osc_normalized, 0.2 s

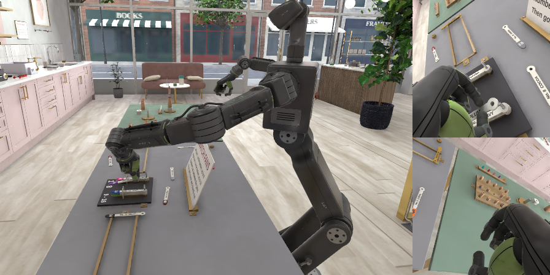R 430 -366 268, 1 0 -100, 98 20 1, 8, tips 18 30 107, 18 63 108, 6 43 74, -10 41 66, -21 39 60. L 487 406 81, -9 -7 -99, -53 85 -1, 1, tips 17 -34 106, 18 -57 108, 7 -44 67, -10 -41 60, -22 -41 54. Base. Camera -89 1165 561, 35 -88 -32, -92 -38 2

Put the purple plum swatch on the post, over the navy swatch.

[0.007, -0.007, -0.005, 0.000, 0.000, 0.000, 0.83, 0.000, 0.000, 0.000, 0.000, 0.000, 0.000, 0.000, 0.000, 0.000, 0.000, 0.000, 0.000, 0.000, 0.000, 0.000, 0.006, -0.006, -0.001, 0.000, 0.000, 0.000, 1.00, 0.000, 0.000, 0.000, 0.005, 0.007, -0.007, 0.000, 0.000, 0.000, 0.000, 0.000, 0.000, 0.000, 0.000, 0.000, 0.001, -0.001, -0.002]
